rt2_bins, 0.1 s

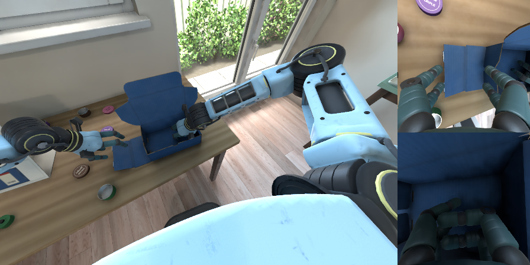R 480 -66 19, 41 30 -86, 6 -95 -30, 0, tips 19 -12 129, 19 -21 85, -19 -21 85, -19 -18 131. L 458 198 89, 28 -30 -91, 6 -94 33, 73, tips 18 45 131, 19 -45 131, -19 -45 131, -19 45 131. Base. Head -20 55. Camera 116 -24 535, 53 -20 -82, -35 -94 0

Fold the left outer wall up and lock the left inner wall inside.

0 128 128 128 128 128 128 255 128 128 128 128 128 128 128 128 128 128 126 127 128 126 118 128 131 126 87 128 128 128 128 128 128 128 128 128 128 128 128 128 128 128 128 128
